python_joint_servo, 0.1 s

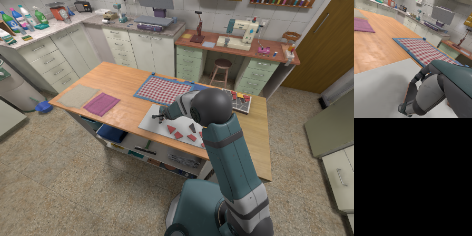R joints -47 42 104 -8 29, 463 481 41, -12 31 -94, 91 41 2, 35, tips 15 11 125, 15 79 126, 6 43 70. Torso joints 670. Base. Head 19 53. Camera 10 197 734, 57 20 -80, 33 -94 0
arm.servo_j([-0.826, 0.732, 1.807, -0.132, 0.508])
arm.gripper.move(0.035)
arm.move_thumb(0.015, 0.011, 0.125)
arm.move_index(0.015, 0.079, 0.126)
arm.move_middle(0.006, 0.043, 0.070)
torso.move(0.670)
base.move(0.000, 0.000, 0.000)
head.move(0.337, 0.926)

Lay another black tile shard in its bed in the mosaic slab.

arm.servo_j([-0.826, 0.727, 1.807, -0.127, 0.508])
arm.gripper.move(0.020)
arm.move_thumb(0.015, 0.015, 0.125)
arm.move_index(0.015, 0.076, 0.125)
